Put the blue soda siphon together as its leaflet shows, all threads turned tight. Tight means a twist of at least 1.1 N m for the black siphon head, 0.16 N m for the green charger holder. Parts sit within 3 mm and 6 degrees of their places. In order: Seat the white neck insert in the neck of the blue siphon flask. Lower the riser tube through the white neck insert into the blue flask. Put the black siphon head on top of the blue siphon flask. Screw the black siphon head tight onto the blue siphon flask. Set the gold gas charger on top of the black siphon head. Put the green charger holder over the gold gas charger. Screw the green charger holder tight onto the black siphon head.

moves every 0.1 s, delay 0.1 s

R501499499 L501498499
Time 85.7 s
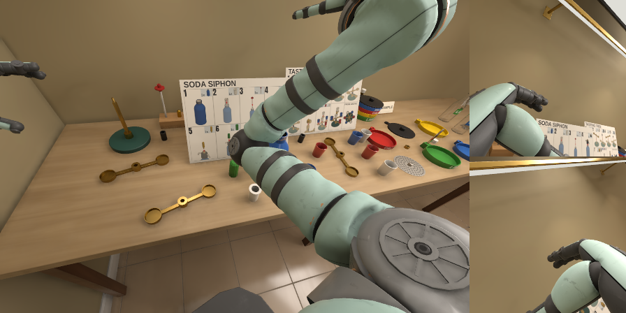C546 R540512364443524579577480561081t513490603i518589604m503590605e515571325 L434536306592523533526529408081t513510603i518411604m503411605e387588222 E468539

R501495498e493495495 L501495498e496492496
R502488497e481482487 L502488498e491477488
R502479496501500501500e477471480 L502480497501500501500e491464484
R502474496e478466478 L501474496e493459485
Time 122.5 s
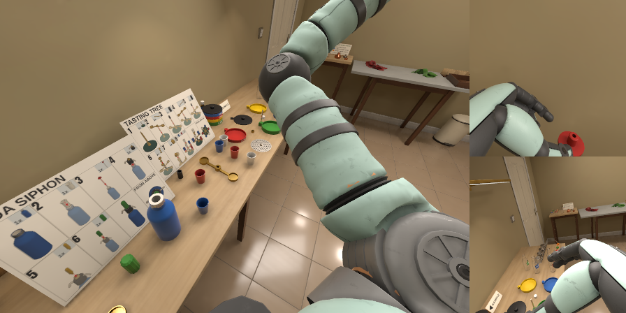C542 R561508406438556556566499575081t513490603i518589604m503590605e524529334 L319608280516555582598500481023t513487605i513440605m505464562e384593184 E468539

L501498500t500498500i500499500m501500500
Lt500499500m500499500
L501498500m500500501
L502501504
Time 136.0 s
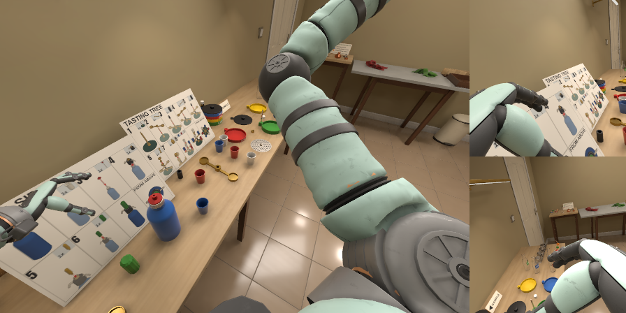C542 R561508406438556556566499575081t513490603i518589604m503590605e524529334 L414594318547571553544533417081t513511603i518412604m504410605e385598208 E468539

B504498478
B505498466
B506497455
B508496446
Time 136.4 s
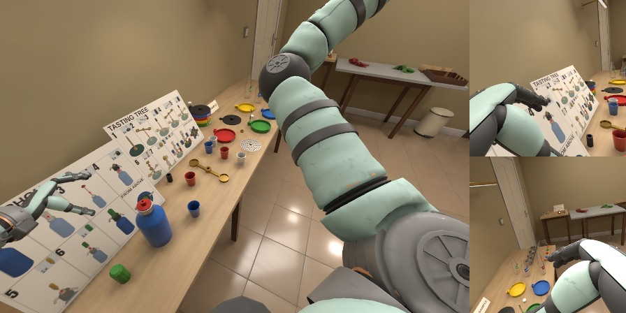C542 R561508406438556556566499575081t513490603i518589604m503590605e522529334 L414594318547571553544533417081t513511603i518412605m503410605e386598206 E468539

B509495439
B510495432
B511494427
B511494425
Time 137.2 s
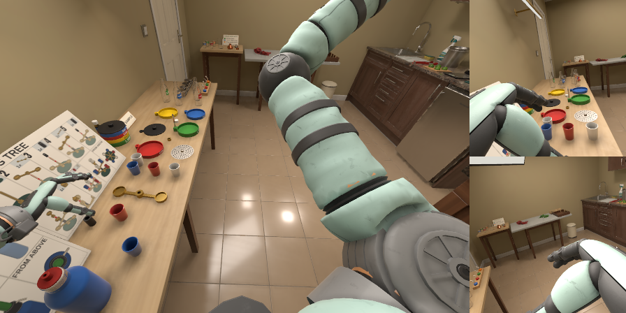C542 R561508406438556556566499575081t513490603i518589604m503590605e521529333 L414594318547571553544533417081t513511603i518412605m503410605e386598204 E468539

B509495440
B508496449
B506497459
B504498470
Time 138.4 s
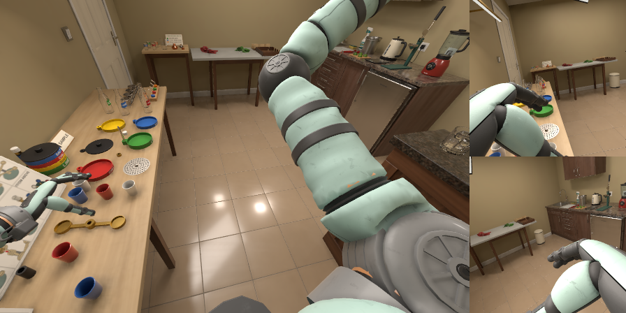C542 R561508406438556556566499575081t513490603i518589604m503590605e524529334 L414594318547571553544533417081t513511603i518412605m503410605e385598208 E468539

E528500
E558500
E591500
E618500
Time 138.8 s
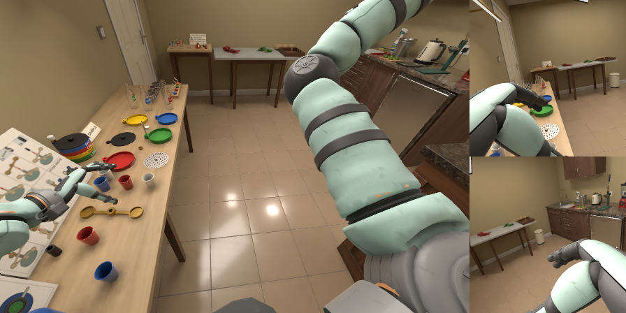C542 R587508395447556564577499564081t513490603i518589604m503590605e539529329 L428594330554571545531533411081t513511603i518412605m503410605e383598226 E477539

E637500
E644499
E638499
E620500
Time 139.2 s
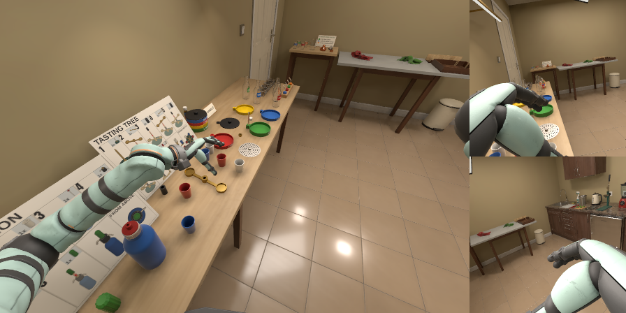C542 R656508331485556582598499518081t513490603i518589604m503590605e583529297 L486594352570571513484533407081t513511603i518412605m503410605e396598283 E506539

E593500
E558500
hold
hold
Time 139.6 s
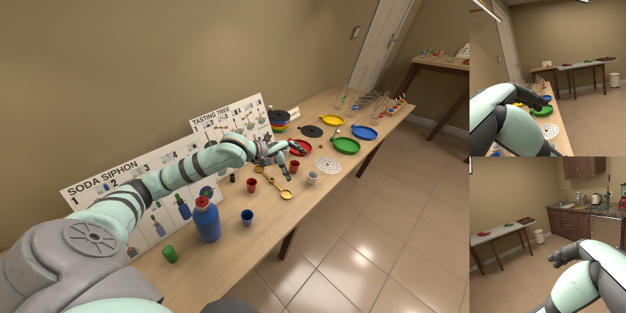C542 R685508250524556580596499472081t513490603i518589604m503590605e604529253 L543594345568571480444533424081t513511603i518412605m503410605e432598324 E533538

hold
hold
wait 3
L500498501501500500500
L503496505505500499500e501493505
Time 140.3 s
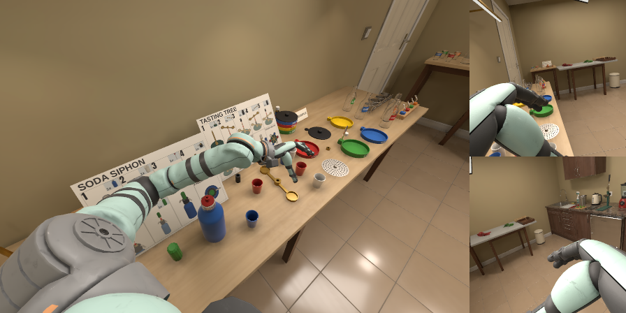C542 R686508245526556579595499470081t513490603i518589604m503590605e605529250 L545594344568571479442533426081t513511603i518412605m503410605e434598326 E534538

L507492510511500498500e501484511
L510488517517501498500e502475516
L512484522523502497500e502466520
L510480527530505497500e500457521
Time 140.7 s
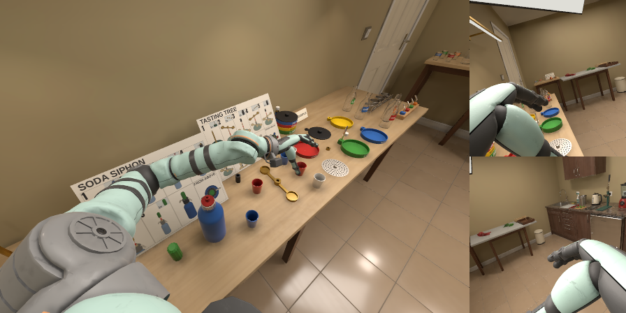C542 R686508246526556579595499470081t513490603i518589604m503590605e605529250 L550590351569572493442549435081t513511603i518412605m503410605e434592330 E534538

L505477530536508499500e498449519
L496476532539511502500e495442515
L483478534541515508500e491437510
L467483538541517515500e485437502
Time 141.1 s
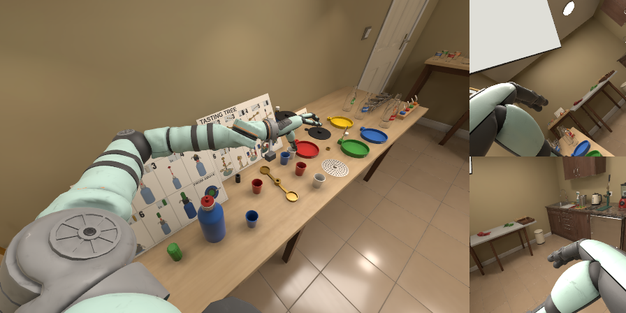C542 R686508245526556579595499470081t513490603i518589604m503590605e605529250 L550581366570568522435573480081t513511603i518412605m503410605e433570338 E534538

L447489543537517522500e480438494
L425495546531514529500e475444486
L403500548523509535500
L385502544514503537500
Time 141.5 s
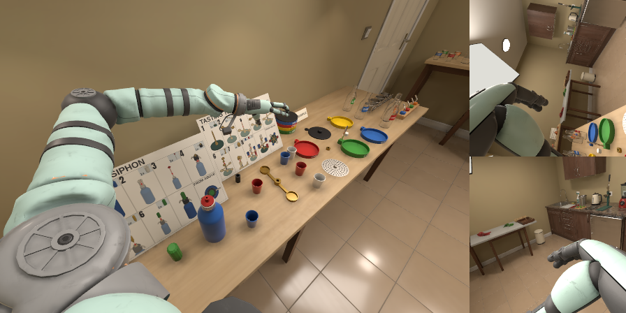C542 R686508245526556579595499470081t513490603i518589604m503590605e605529250 L523578386552573546414542531081t513511603i518412605m503410605e423543336 E534538

L373503535506496537500
L371504523499491534500e473480474
L380504509494488529500e478487478
L397505498491487524500e481494480
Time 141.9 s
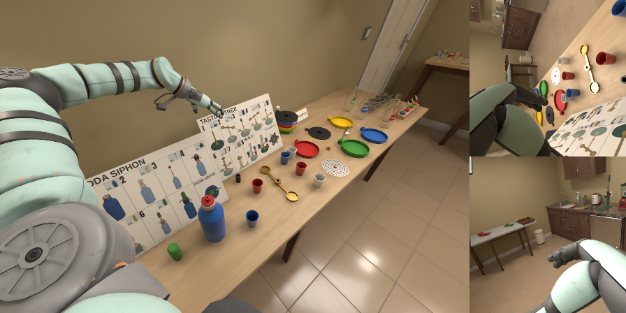C542 R686508245526556579595499470081t513490603i518589604m503590605e605529250 L473580400512584553404496528081t513511603i518412605m503410605e410530324 E534538

L418506491491488518500e485499485
L443504490493491512500e490500490
L469502493495495507500
L489500496498498504500
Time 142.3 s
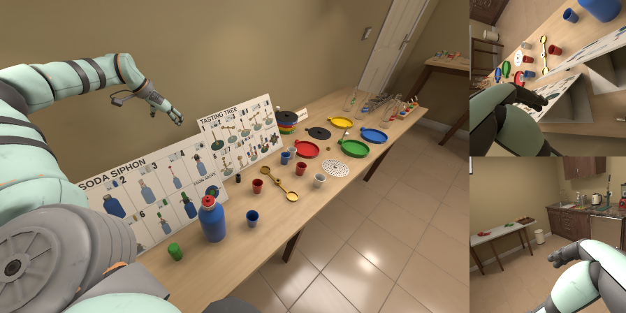C542 R686508246526556579595499470081t513490603i518589604m503590605e605530250 L434583398481589542405473514081t513511603i518412605m503410605e402529316 E534538

hold
hold
hold
hold
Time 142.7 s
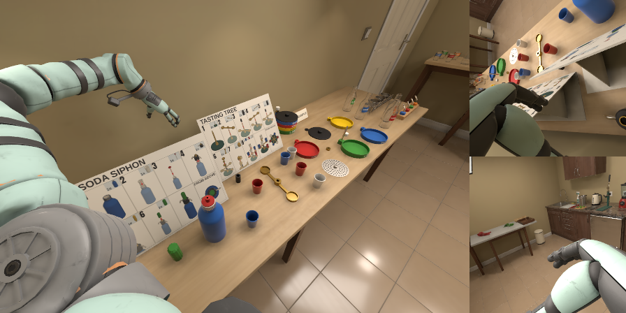C542 R686508246526556579595499470081t513490603i518589604m503590605e605530250 L431584397477589540405470513081t513511603i518412605m503410605e401529315 E534538

hold
L501498498
L502498498
L502498498
hold
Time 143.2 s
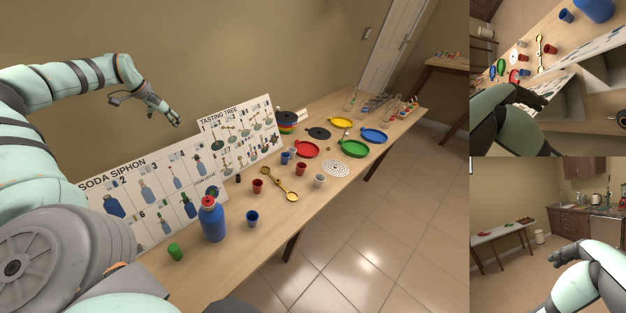C542 R686508246526556579595499470081t513490603i518589604m503590605e605530250 L431584397477589540405470513081t513511603i518412605m503410605e401529315 E534538

hold
L499502498500499499500t500494501i500502500m500502500
L497508498500498499500t500488501i500508501m500508500
L495517498499496498500t500484501i500512500m500512500
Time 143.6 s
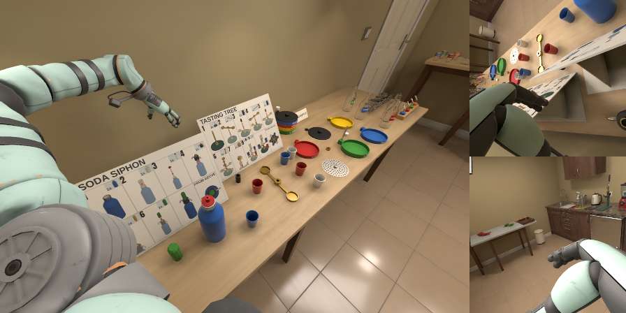C542 R686508246526556579595499470081t513490603i518589604m503590605e605530250 L431584397477589540405471512081t513510603i518413605m503411605e401529315 E534538

L493524497499493497500t500487500m500512500
L492529498500492497500t500488500m500512500
L491532499500492496500t500494500i500506499m500512500
L492533501499492496500t500495500m500505500
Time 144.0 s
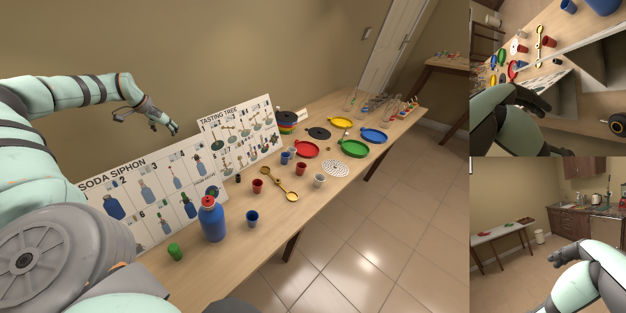C542 R686508246526556579595499470081t513490603i518589604m503590605e605530250 L428597396477590536403475502053t513492604i517425605m503426605e400531315 E534538

L494533503499491496500i500506500m500505500
L494533504500491496500t500499500i500501500m500501500
L495532505500492496500t500495500i500503500m500502500
L496532506499492496500t500499500m500502500
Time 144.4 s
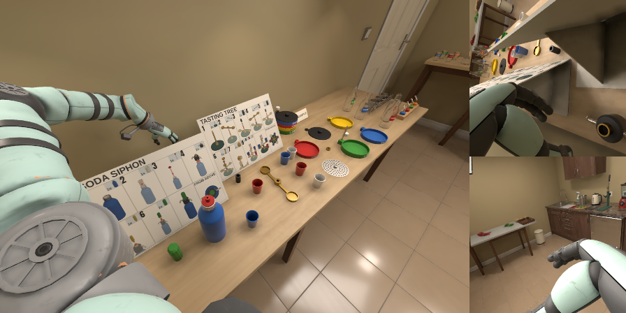C542 R686508246526556579595499470081t513490603i518589604m503590605e605530250 L425613398479592532402481489045t513489604i517431605m503432605e403534319 E534538

L497532507499492496500t500497500i500503500
L498529508500492497500t500501500m500501500
L499524508500493498500
L500517505500496498500
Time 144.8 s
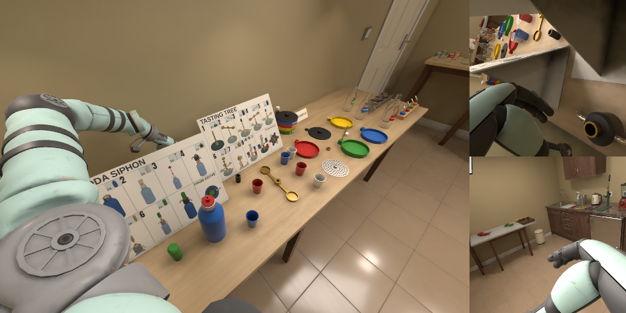C542 R686508246526556579595499470081t513490603i518589604m503590605e605530250 L424627402480594528404486478041t513487604i517434605m503433605e408541326 E534538

L501509502501498498500t500501500
L500503500
L500499499500499500500
hold
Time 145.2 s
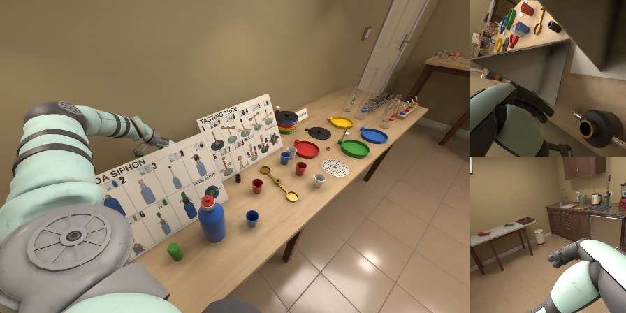C542 R686508246526556579595499470081t513490603i518589604m503590605e605530250 L424632404481594527404488474041t513488604i517434605m503433605e410546328 E534538

hold
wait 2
L500497499
hold
hold
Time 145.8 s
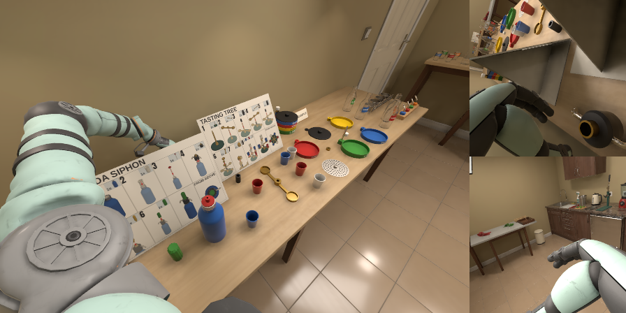C542 R686508246526556579595499470081t513490603i518589604m503590605e605530250 L424631404481594527404488474042t513488604i517434605m503433605e410545328 E534538

hold
L499502499t500498500i500501500m500501500
L499507499t500493500i500504500m500502500
L500513499t500498500i500501500m500501500
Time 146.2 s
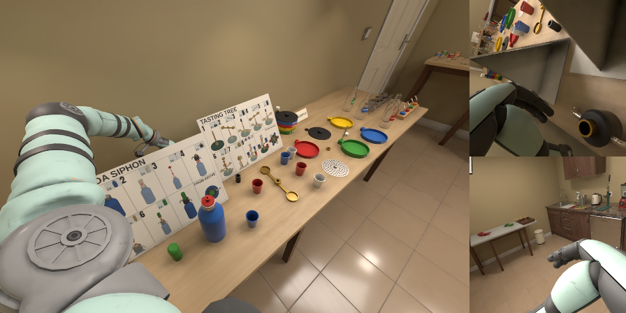C542 R686508246526556579595499470081t513490603i518589604m503590605e605530250 L423632404481594527404488474040t513487604i517434605m503434605e410546328 E534538

L500518499t500493499i500505499m500503499
L500520499501500501500t500502500i500499500m500501500
L500520498
L500517498
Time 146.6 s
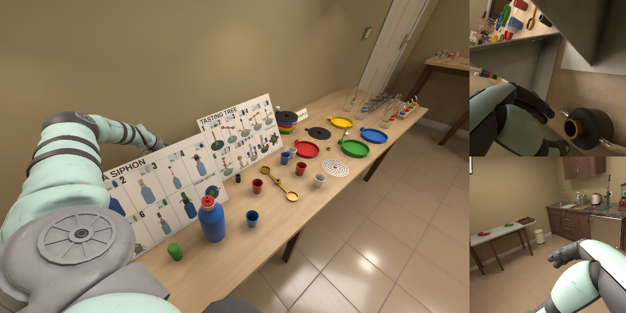C542 R686508246526556579595499470081t513490603i518589604m503590605e605530250 L423641404480594527404487474034t513483604i517437605m503436605e412552330 E534538

L500513499
L501508499
L500504499
hold
